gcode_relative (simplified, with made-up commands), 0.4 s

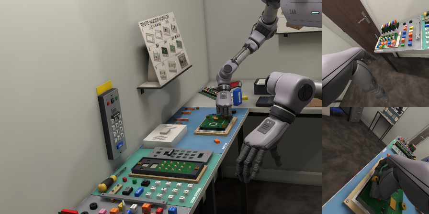R 208 -400 30, 0 0 -100, 53 85 0, 6, tips 15 31 109, 22 62 110, 5 43 74, -11 40 66, -27 38 59. L 593 424 223, 0 0 -100, -100 0 0, 96, tips 15 12 123, 26 -105 124, 5 -106 125, -16 -106 122, -40 -102 103. Base. Camera 1113 1197 706, -31 -90 -30, -93 36 -11

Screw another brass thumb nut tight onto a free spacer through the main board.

T1 G91 G1 X-0.4 Y-1.4 Z-0.8 A-0.2 B0.2 C-19.4 S1.8
T1 M100 (thumb) 0.9 3.3 -1.7
T1 M100 (index) -0.1 -6.1 -3.2
T1 M100 (ring) 0.0 0.0 -1.5
T1 M100 (little) 0.0 0.0 -1.0
